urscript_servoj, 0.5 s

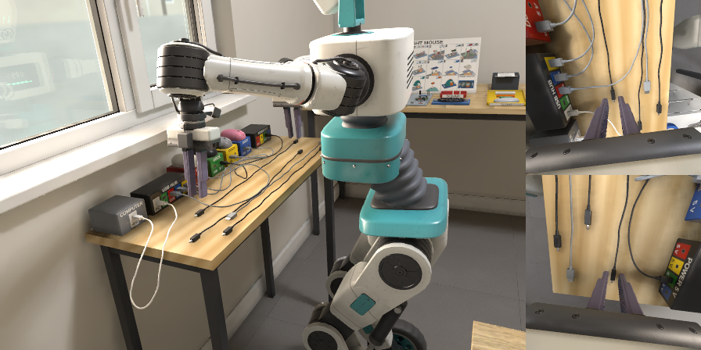R joints 81 78 -86 118 -99 92 -45, 374 -395 34, -1 -13 -99, 100 -8 0, 22. L joints 111 47 -116 113 96 -81 149, 421 238 64, 1 12 -99, -100 6 0, 22. Torso joints 298. Base. Camera -148 1071 471, 39 -85 -36, -92 -38 -9
servoj([1.4161, 1.3575, -1.5069, 2.0583, -1.7339, 1.5974, -0.7889]) # right
rq_move(212) # right
servoj([1.9380, 0.8137, -2.0272, 1.9730, 1.6680, -1.4095, 2.6028]) # left
rq_move(212) # left
set_torso([0.298])
set_base([0.000, 0.000, 0.0000])

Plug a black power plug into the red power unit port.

servoj([1.3741, 1.3523, -1.5276, 2.0493, -1.7708, 1.5446, -0.7844]) # right
rq_move(217) # right
set_base([0.000, 0.000, -0.0001])
